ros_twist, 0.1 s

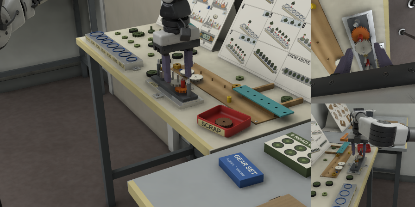R 693 26 63, 0 -1 -100, -96 -28 0, 50. Camera 478 -1053 508, 13 89 -43, 98 -17 -6

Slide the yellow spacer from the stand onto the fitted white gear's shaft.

twist: {linear: {x: 0.109, y: -0.072, z: 0.103}, angular: {x: 0.00, y: 0.00, z: 0.00}}
gripper: {position: 0.022}
